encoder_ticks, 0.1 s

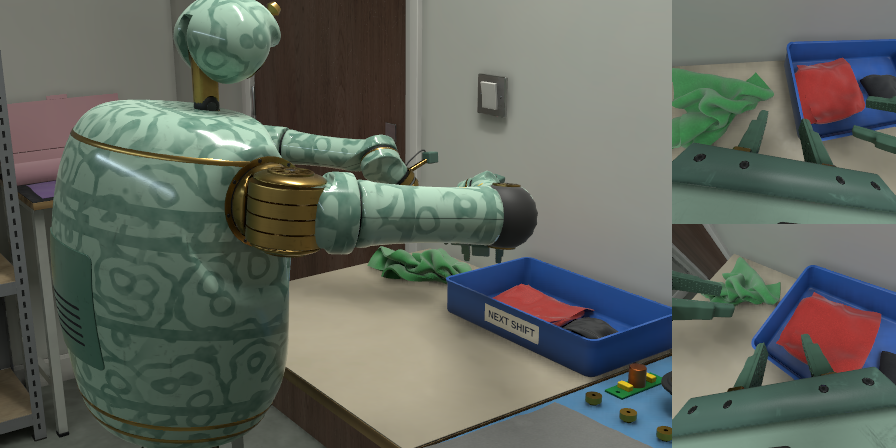R joints 92 20 -96 79 -122 45 12, 644 17 935, 48 50 -72, 71 -71 -2, 48. L joints 89 38 -87 91 -140 65 24, 652 150 943, 58 -22 -78, -34 -94 0, 44. Torso joints 296. Base. Camera -485 -1234 1491, 52 81 -28, 84 -54 -2
3095,2270,957,2946,659,2561,2189,48,3058,2478,1053,3088,452,2788,2324,44,296,0,0,2048

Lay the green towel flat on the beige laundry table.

3096,2268,956,2946,657,2562,2191,48,3057,2480,1054,3089,453,2786,2323,44,296,-3,37,2047
